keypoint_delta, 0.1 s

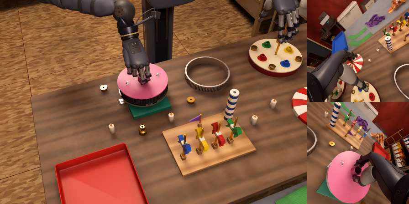R -54 734 753, 0 100 0, 35 0 -94, 26, tips 15 26 124, 24 67 125, 6 67 125, -9 40 59, -21 40 54. L 363 585 807, 0 100 0, -36 0 93, 96, tips 15 12 123, 21 -106 124, 4 -106 125, -13 -107 122, -28 -104 102. Base. Camera 833, -1 76 65, 100 2 0

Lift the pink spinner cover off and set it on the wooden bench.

R501494500504500486494500514t502515496i499492498m500491497r499501498l500501499 L500500500 B500500500
